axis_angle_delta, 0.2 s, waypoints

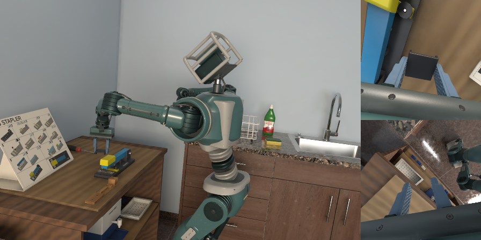R 356 -300 179, 1 1 -100, -97 26 0, 37. L 557 149 91, 1 0 -100, 91 42 1, 49. Base. Camera -475 1333 577, 44 -88 -19, -88 -46 9

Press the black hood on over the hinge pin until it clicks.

right position: 0.0 0.0 0.0
left position: -2.2 -4.7 2.0; rotation: -0.13 0.06 -0.99 3.5; gripper: 3.9
base: 0.0 0.0 0.0
